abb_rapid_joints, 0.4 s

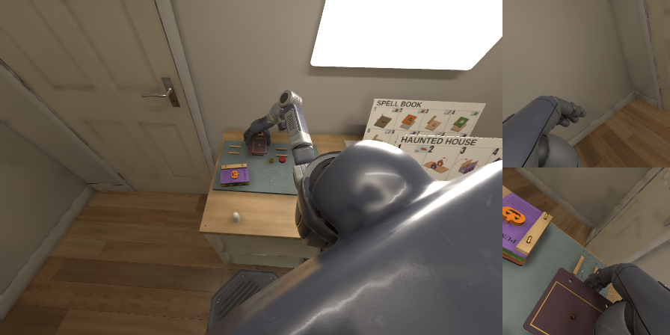R joints 55 50 -22 58 54 -96 -73, 507 -461 72, 0 0 -100, 72 70 0, 84, tips 15 -1 125, 24 99 126, 6 98 125, -10 42 56, -22 41 51. L joints 96 46 -25 136 68 -110 27, 310 392 299, 35 -11 -93, -84 -48 -25, 96, tips 15 12 123, 21 -106 124, 4 -106 125, -13 -107 122, -28 -104 102. Torso joints 573. Base. Head -41 52. Camera 89 -50 627, 46 -41 -79, -66 -75 0
T_ROB_R: MoveAbsJ [54.8,49.5,-22.3,58.3,53.9,-95.6,-72.7], vmax, fine, tool0;
T_ROB_R: g_MoveTo 84.2;
T_ROB_R: Set_thumb [14.7,-0.7,124.6];
T_ROB_R: Set_index [23.7,98.6,126.0];
T_ROB_R: Set_middle [6.1,98.5,125.3];
T_ROB_R: Set_ring [-9.8,41.6,56.5];
T_ROB_R: Set_little [-21.7,41.0,51.4];
T_ROB_L: MoveAbsJ [95.9,46.5,-24.5,136.3,68.2,-110.1,27.0], vmax, fine, tool0;
T_ROB_L: g_MoveTo 96.0;
T_ROB_L: Set_thumb [15.0,12.0,123.1];
T_ROB_L: Set_index [21.1,-105.6,124.2];
T_ROB_L: Set_middle [4.0,-106.2,125.3];
T_ROB_L: Set_ring [-12.6,-106.9,121.5];
T_ROB_L: Set_little [-28.2,-104.4,102.2];
Set_torso [572.7];
Set_base [0.0,0.0,0.0];
Set_head [-41.3,51.7];

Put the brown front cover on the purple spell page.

T_ROB_R: MoveAbsJ [54.7,50.1,-22.1,58.8,54.1,-96.5,-71.8], vmax, fine, tool0;
T_ROB_R: g_MoveTo 69.3;
T_ROB_R: Set_thumb [15.2,17.6,125.5];
T_ROB_R: Set_index [23.1,89.7,127.6];
T_ROB_R: Set_middle [6.0,89.8,125.8];
T_ROB_R: Set_ring [-9.9,43.1,55.8];
T_ROB_R: Set_little [-21.2,40.9,51.5];
Set_base [0.1,0.0,0.0];
Set_head [-41.2,51.7];
